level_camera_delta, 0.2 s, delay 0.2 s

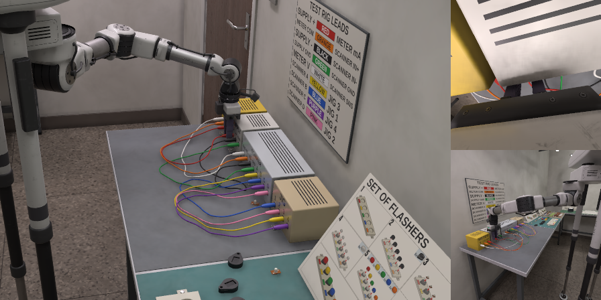R 53 894 1787, 2 100 0, 26 0 -97, 19. Base. Camera 946, 2 47 88, 100 -5 0

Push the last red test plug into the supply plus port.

R484456497 B500500500
